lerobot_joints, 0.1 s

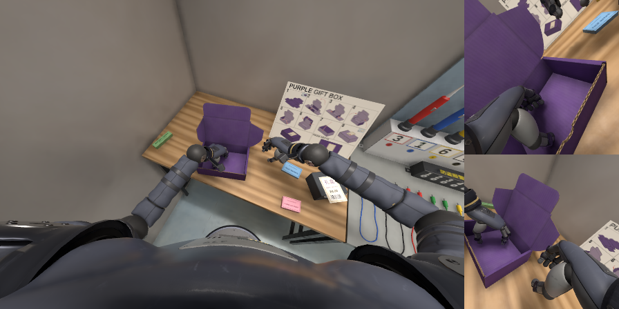R joints 29 50 -57 113 36 -42 41, 480 -119 141, 2 30 -95, 91 38 14, 34, tips 15 23 124, 21 72 125, 4 73 125, -13 75 122, -27 77 109. L joints 8 16 -28 98 19 -60 -2, 486 96 37, 0 0 -100, -86 52 0, 61, tips 15 -9 124, 21 -85 126, 4 -85 125, -13 -86 122, -27 -86 110. Torso joints 826. Base. Head 5 59. Camera 118 4 722, 52 5 -86, 9 -100 0
{"right_j1.pos": 29.3, "right_j2.pos": 50.3, "right_j3.pos": -57.0, "right_j4.pos": 113.5, "right_j5.pos": 36.5, "right_j6.pos": -41.5, "right_j7.pos": 41.3, "right_grip.pos": 35, "right_thumb_x.pos": 15.4, "right_thumb_y.pos": 23.5, "right_thumb_z.pos": 123.9, "right_index_x.pos": 20.7, "right_index_y.pos": 72.2, "right_index_z.pos": 125.3, "right_middle_x.pos": 4.0, "right_middle_y.pos": 72.8, "right_middle_z.pos": 125.0, "right_ring_x.pos": -12.5, "right_ring_y.pos": 74.8, "right_ring_z.pos": 121.5, "right_little_x.pos": -27.3, "right_little_y.pos": 77.3, "right_little_z.pos": 109.3, "left_j1.pos": 7.8, "left_j2.pos": 16.4, "left_j3.pos": -27.9, "left_j4.pos": 98.1, "left_j5.pos": 19.4, "left_j6.pos": -60.2, "left_j7.pos": -2.2, "left_grip.pos": 64, "left_thumb_x.pos": 15.0, "left_thumb_y.pos": -8.7, "left_thumb_z.pos": 124.3, "left_index_x.pos": 21.3, "left_index_y.pos": -84.9, "left_index_z.pos": 125.7, "left_middle_x.pos": 3.9, "left_middle_y.pos": -84.8, "left_middle_z.pos": 125.1, "left_ring_x.pos": -12.6, "left_ring_y.pos": -85.6, "left_ring_z.pos": 122.0, "left_little_x.pos": -27.2, "left_little_y.pos": -86.0, "left_little_z.pos": 109.6, "t1.pos": 826.3, "forward.pos": 0.0, "left.pos": 0.0, "turn_left.pos": 0.0, "pan.pos": 5.0, "tilt.pos": 58.8}

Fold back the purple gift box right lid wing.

{"right_j1.pos": 27.0, "right_j2.pos": 49.2, "right_j3.pos": -52.4, "right_j4.pos": 108.0, "right_j5.pos": 40.5, "right_j6.pos": -36.7, "right_j7.pos": 51.6, "right_grip.pos": 40, "right_thumb_x.pos": 14.5, "right_thumb_y.pos": 19.4, "right_thumb_z.pos": 123.7, "right_index_x.pos": 20.7, "right_index_y.pos": 74.2, "right_index_z.pos": 125.2, "right_middle_x.pos": 4.0, "right_middle_y.pos": 74.5, "right_middle_z.pos": 124.8, "right_ring_x.pos": -12.6, "right_ring_y.pos": 75.5, "right_ring_z.pos": 121.4, "right_little_x.pos": -27.2, "right_little_y.pos": 77.1, "right_little_z.pos": 109.3, "left_j1.pos": 8.6, "left_j2.pos": 16.2, "left_j3.pos": -28.8, "left_j4.pos": 93.9, "left_j5.pos": 21.3, "left_j6.pos": -57.7, "left_j7.pos": -4.4, "left_grip.pos": 92, "left_thumb_x.pos": 15.0, "left_thumb_y.pos": 5.4, "left_thumb_z.pos": 124.3, "left_index_x.pos": 21.3, "left_index_y.pos": -99.1, "left_index_z.pos": 125.7, "left_middle_x.pos": 3.9, "left_middle_y.pos": -99.1, "left_middle_z.pos": 125.1, "left_ring_x.pos": -12.6, "left_ring_y.pos": -99.9, "left_ring_z.pos": 122.0, "left_little_x.pos": -27.3, "left_little_y.pos": -98.1, "left_little_z.pos": 106.0, "t1.pos": 826.5, "forward.pos": 0.0, "left.pos": 0.0, "turn_left.pos": 0.0, "pan.pos": 5.0, "tilt.pos": 58.8}
